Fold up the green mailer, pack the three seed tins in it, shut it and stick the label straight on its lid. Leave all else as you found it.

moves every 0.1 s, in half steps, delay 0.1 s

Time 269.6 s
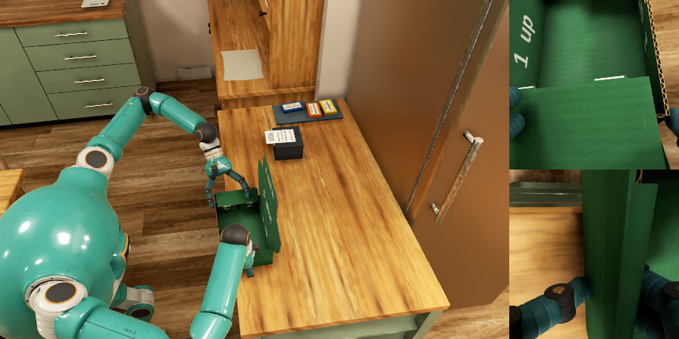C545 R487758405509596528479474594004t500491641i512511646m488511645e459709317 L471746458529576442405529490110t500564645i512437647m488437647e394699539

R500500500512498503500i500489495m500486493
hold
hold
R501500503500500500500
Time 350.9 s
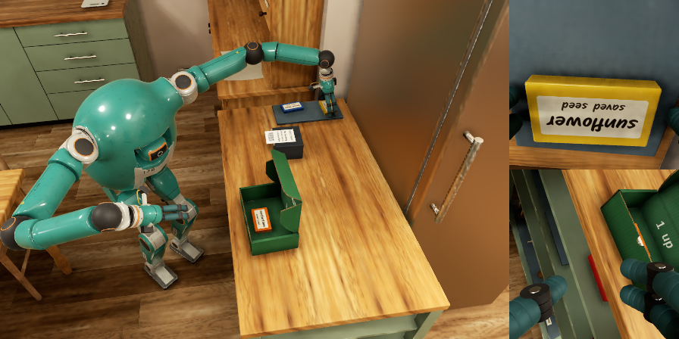C545 R436724424556564552581446479041t500470645i512528647m488528647e333711402 L574757603514599503482500598109t500563646i512438647m488438647e492695613

Lt500495500i500505500m500510500
Lt500496500i500505500m500504500
Lt500504500i500502500m500501500
Lt500498501i500506500m500504500
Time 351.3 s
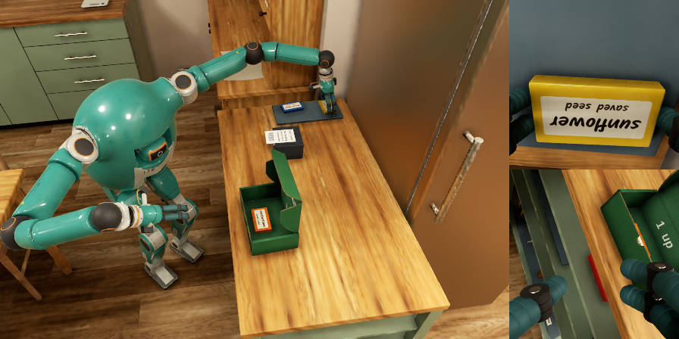C545 R436724424556564552581446479041t500470645i512528647m488528647e333711402 L574757603514599503482500598092t500556646i512447647m488447647e492695613

Lt500492502i500509501m500508501
Lt500489502i500510501m500510501
Lt500485500i500514500m500513500
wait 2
L500500500
hold
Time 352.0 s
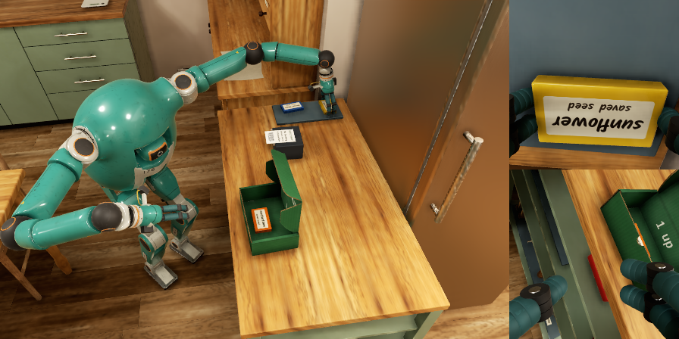C545 R436724424556564552581446479041t500470645i512528647m488528647e333711402 L574757603514599503482500598090t500557646i512450647m488450647e492695613

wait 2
L500498500
L500494500
L498468496
L492440490
L475418471
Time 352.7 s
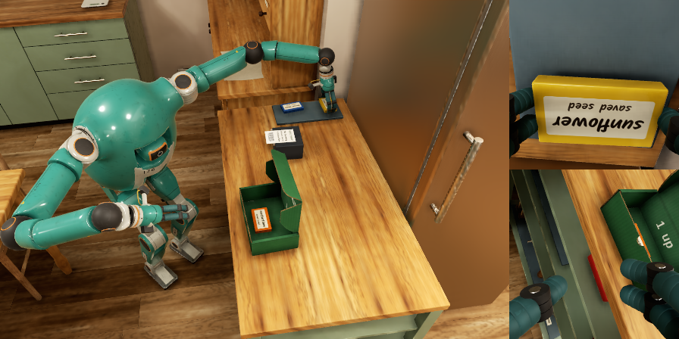C545 R436724424556564552581446479041t500470645i512528647m488528647e333711402 L574752602514599503482500598090t500557646i512450647m488450647e491694613

L459412452
L440424432
L427446415499500502500
L419470405
